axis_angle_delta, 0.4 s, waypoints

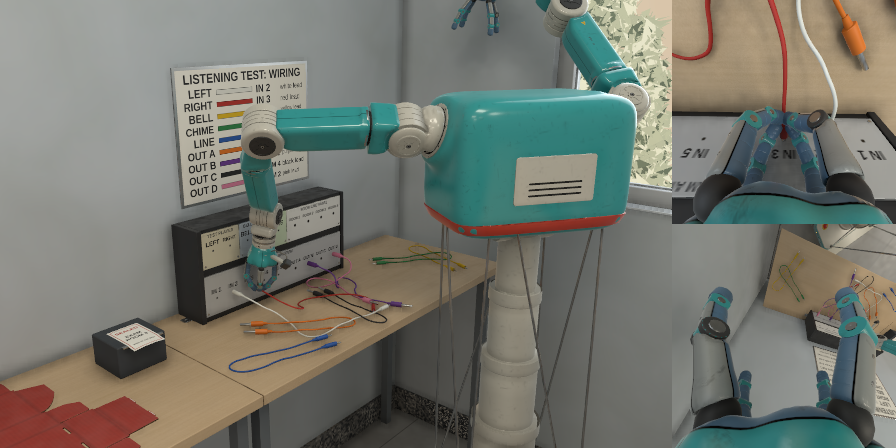R 479 -91 1488, 14 10 -98, -17 98 7, 126, tips 0 -73 123, 72 0 123, 0 72 123, -72 0 123. L 293 587 828, 15 10 -98, -98 17 -13, 5, tips 0 6 121, 7 0 121, 0 -12 124, -11 0 124. Base. Camera -1316 776 1485, 93 -23 -29, -24 -97 -1

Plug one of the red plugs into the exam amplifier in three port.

right position: 0.0 0.1 0.0; middle: 0.0 0.0 0.0
left position: 1.3 1.0 0.1; rotation: -0.30 -0.95 -0.10 0.5; gripper: 0.0; thumb: 0.0 -2.2 -1.7; index: -3.2 0.0 -3.0; middle: 0.0 3.8 -3.5; ring: 3.8 0.0 -3.6
base: 0.0 0.0 0.0
